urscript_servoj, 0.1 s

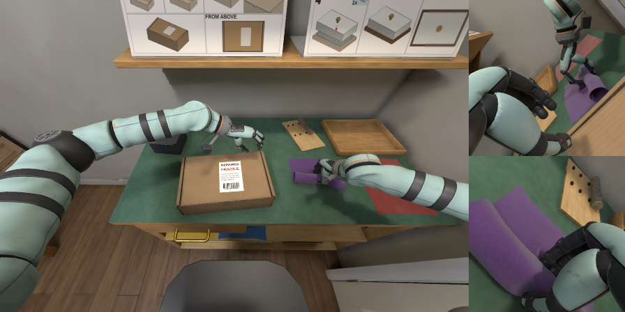R joints 37 80 -50 121 57 -66 83, 460 -320 19, -5 0 -100, 100 -3 -5, 24, tips 13 16 105, 17 53 105, 3 52 106. L joints 79 42 -69 92 126 -40 -33, 495 -62 144, 2 -39 -92, -3 92 -39, 29, tips 12 -19 104, 18 -60 105, 3 -60 105. Torso joints 221. Base. Head 0 43. Camera 155 -1 537, 62 0 -79, 0 -100 0
servoj([0.6502, 1.4025, -0.8735, 2.1093, 0.9963, -1.1444, 1.4553]) # right
rq_move(179) # right
set_thumb([0.013, 0.016, 0.105]) # right
set_index([0.017, 0.053, 0.105]) # right
set_middle([0.003, 0.052, 0.106]) # right
servoj([1.3801, 0.7284, -1.2113, 1.6030, 2.1975, -0.6928, -0.5697]) # left
rq_move(165) # left
set_thumb([0.012, -0.019, 0.104]) # left
set_index([0.018, -0.060, 0.105]) # left
set_middle([0.003, -0.060, 0.105]) # left
set_torso([0.221])
set_base([0.000, 0.000, 0.0000])
set_head([-0.0016, 0.7512])

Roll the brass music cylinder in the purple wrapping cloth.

servoj([0.6148, 1.4244, -0.8593, 2.1508, 0.9434, -1.1333, 1.4943]) # right
rq_move(225) # right
set_thumb([0.015, 0.041, 0.098]) # right
set_index([0.017, 0.040, 0.100]) # right
set_middle([0.004, 0.045, 0.103]) # right
rq_move(164) # left
set_thumb([0.013, -0.019, 0.104]) # left
set_index([0.018, -0.059, 0.105]) # left
set_base([0.000, 0.000, 0.0002])
set_head([-0.0034, 0.7510])
